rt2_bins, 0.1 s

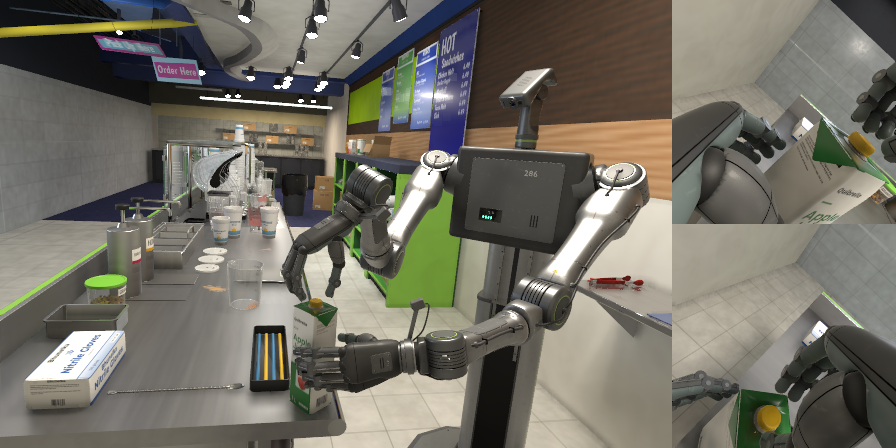R 793 -216 256, 0 0 -100, 83 -55 0, 43, tips 18 25 148, 25 86 149, 5 86 149, -14 87 145, -32 90 130. L 798 -184 145, -15 -96 -25, -99 15 0, 105, tips 18 5 148, 25 -117 149, 5 -117 150, -15 -117 145, -34 -122 123. Camera 1430 272 559, -80 -56 -19, -58 81 6

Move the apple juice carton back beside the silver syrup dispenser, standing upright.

0 128 126 130 134 126 131 119 128 125 128 128 131 128 128 131 128 128 131 128 128 131 128 130 137 133 128 128 128 21 128 128 128 128 128 128 128 128 128 128 128 128 128 128 128
